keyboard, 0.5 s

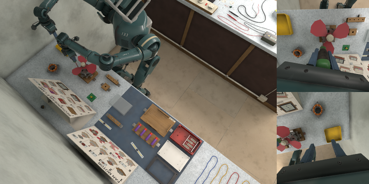R -604 1126 931, 0 100 -1, -76 0 65, 56. L -457 1173 769, 0 100 0, 58 0 -81, 29. Base. Camera 1422, 0 92 40, 100 0 0

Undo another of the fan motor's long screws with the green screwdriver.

L> a3 q64 x28
